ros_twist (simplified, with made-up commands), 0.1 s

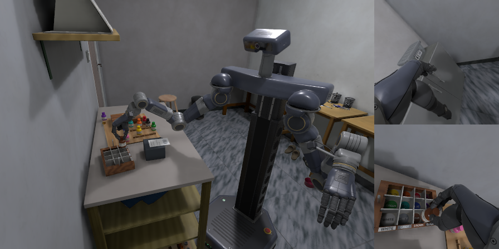R 560 -481 131, 1 0 -100, 71 -71 0, 12, tips 15 33 124, 24 58 125, 6 62 125, -10 43 56, -22 42 51. L 341 419 172, 20 4 -98, -96 -17 -20, 96, tips 15 12 123, 21 -106 124, 4 -106 125, -13 -107 122, -28 -104 102. Base. Camera 975 439 680, -63 -64 -44, -72 69 3

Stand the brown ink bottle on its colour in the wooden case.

right_twist: {linear: {x: 0.008, y: 0.024, z: -0.027}, angular: {x: 0.00, y: 0.00, z: 0.00}}
right_gripper: {position: 0.000}
right_thumb: {thumb_x: -0.005, thumb_y: -0.015, thumb_z: 0.010}
right_index: {index_x: 0.000, index_y: 0.000, index_z: 0.000}
right_middle: {middle_x: 0.000, middle_y: 0.000, middle_z: 0.000}
right_ring: {ring_x: 0.000, ring_y: 0.000, ring_z: 0.000}
right_little: {little_x: 0.000, little_y: 0.000, little_z: 0.000}
left_twist: {linear: {x: 0.000, y: 0.000, z: 0.000}, angular: {x: 0.00, y: 0.00, z: 0.00}}
left_gripper: {position: 0.096}
left_thumb: {thumb_x: 0.000, thumb_y: 0.000, thumb_z: 0.000}
left_index: {index_x: 0.000, index_y: 0.000, index_z: 0.000}
left_middle: {middle_x: 0.000, middle_y: 0.000, middle_z: 0.000}
left_ring: {ring_x: 0.000, ring_y: 0.000, ring_z: 0.000}
left_little: {little_x: 0.000, little_y: 0.000, little_z: 0.000}
cmd_vel: {linear: {x: 0.000, y: 0.000}, angular: {z: 0.00}}
